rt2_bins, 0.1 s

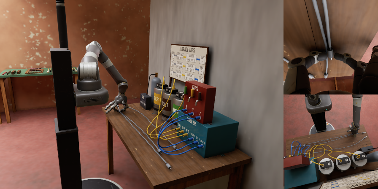R 398 451 12, -5 23 -97, -99 9 8, 19, tips 0 -22 158, 30 124 157, 0 20 160, -30 124 157. Base. Camera -150 -1258 696, 40 87 -28, 91 -41 2

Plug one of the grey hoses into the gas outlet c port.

0 124 125 128 128 128 132 224 128 128 128 128 128 128 128 128 128 128 128 128 128 128 128
